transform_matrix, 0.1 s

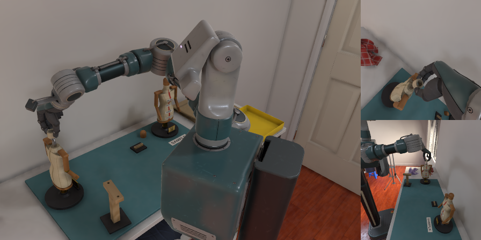R 595 -52 303, 1 -1 -100, 98 -21 1, 17, tips 15 30 124, 23 64 125, 6 60 125, -10 43 56, -22 42 51. Base. Camera -102 528 891, 34 -77 -54, -90 -43 5
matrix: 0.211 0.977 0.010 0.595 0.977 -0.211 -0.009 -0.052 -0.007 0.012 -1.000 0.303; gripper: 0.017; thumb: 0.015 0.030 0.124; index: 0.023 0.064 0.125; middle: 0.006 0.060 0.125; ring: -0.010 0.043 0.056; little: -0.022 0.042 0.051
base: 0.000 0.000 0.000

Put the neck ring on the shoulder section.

matrix: 0.202 0.979 0.009 0.595 0.979 -0.202 -0.009 -0.051 -0.007 0.011 -1.000 0.302; gripper: 0.003; thumb: 0.016 0.044 0.120; index: 0.022 0.057 0.123; middle: 0.006 0.053 0.122; ring: -0.010 0.044 0.056; little: -0.021 0.041 0.052
